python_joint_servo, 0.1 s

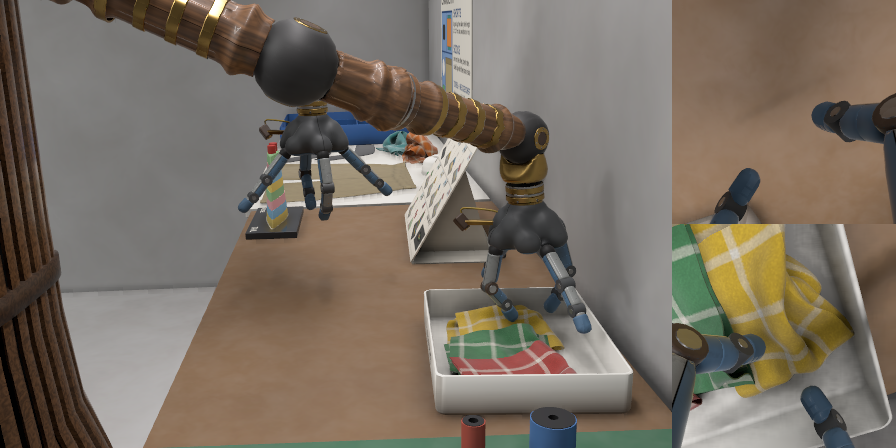R joints 5 64 -87 41 67 -69 20, 836 -17 53, 7 0 -100, 94 35 6, 50, tips 0 -35 179, 146 0 157, 0 35 179, -146 0 157. L joints 66 69 -112 130 60 -87 -1, 470 235 174, 0 0 -100, -34 94 0, 70, tips 0 45 179, 144 0 159, 0 -45 179, -146 0 158. Torso joints 494. Base. Camera 589 -1220 522, -6 97 -26, 100 5 -4
right.servo_j([0.084, 1.112, -1.515, 0.724, 1.166, -1.211, 0.344])
right.gripper.move(0.050)
right.move_thumb(0.000, -0.035, 0.179)
right.move_index(0.146, 0.000, 0.157)
right.move_middle(0.000, 0.035, 0.179)
right.move_ring(-0.146, 0.000, 0.157)
left.servo_j([1.160, 1.207, -1.962, 2.269, 1.042, -1.523, -0.025])
left.gripper.move(0.070)
left.move_thumb(0.000, 0.045, 0.179)
left.move_index(0.144, 0.000, 0.159)
left.move_middle(0.000, -0.045, 0.179)
left.move_ring(-0.146, 0.000, 0.158)
torso.move(0.494)
base.move(0.000, 0.000, 0.000)

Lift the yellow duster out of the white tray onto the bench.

right.servo_j([0.074, 1.106, -1.512, 0.704, 1.164, -1.201, 0.335])
right.move_index(0.146, 0.000, 0.158)
right.move_ring(-0.145, 0.000, 0.158)
left.move_index(0.147, 0.000, 0.157)
left.move_middle(0.000, -0.044, 0.179)
left.move_ring(-0.145, 0.000, 0.157)
